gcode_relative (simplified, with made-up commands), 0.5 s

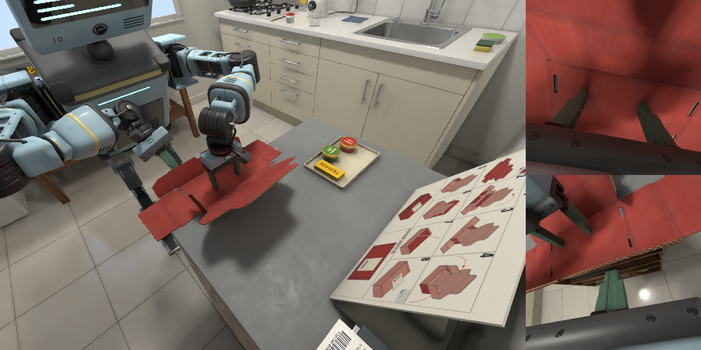R 440 -5 43, 64 21 -74, 1 -96 -27, 0. L 569 89 15, -8 0 -100, 0 -100 0, 75. Base. Camera 1046 -163 532, -55 46 -70, 68 73 -5

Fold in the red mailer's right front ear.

T1 G91 G1 X-3.3 Y0.3 Z-0.1
T2 G91 G1 X0.0 Y0.0 Z0.0 A0.0 B0.0 C0.0 S75.0
